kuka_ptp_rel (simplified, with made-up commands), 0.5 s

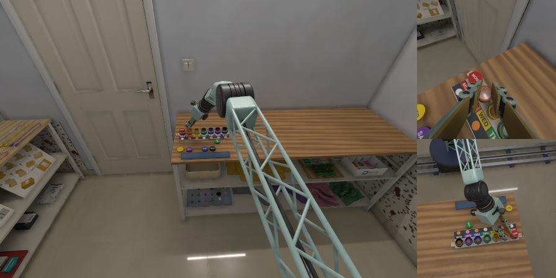R joints -7 77 44 39 39 -69, 1220 273 86, 37 44 -82, 76 -65 0, 27. Torso joints 208. Camera 66 205 870, 78 -5 -62, -6 -100 0

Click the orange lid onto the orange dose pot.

PTP_REL {A1 0.00, A2 1.08, A3 -0.72, A4 0.26, A5 -0.27, A6 -0.33}
GRIP(25.9)
